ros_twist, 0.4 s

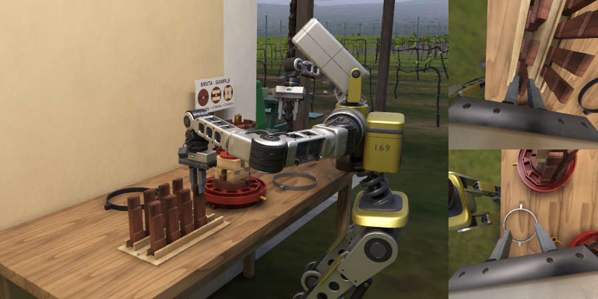R 300 -195 272, 1 32 -95, 100 0 1, 48. L 436 354 146, 0 0 -100, 97 -26 0, 18. Base. Camera -100 1476 598, 36 -90 -26, -93 -37 -1

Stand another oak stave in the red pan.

right_twist: {linear: {x: 0.000, y: 0.000, z: 0.000}, angular: {x: 0.00, y: 0.00, z: 0.00}}
right_gripper: {position: 0.048}
left_twist: {linear: {x: 0.000, y: 0.000, z: 0.027}, angular: {x: 0.00, y: 0.00, z: 0.00}}
left_gripper: {position: 0.000}
cmd_vel: {linear: {x: 0.000, y: 0.000}, angular: {z: 0.000}}
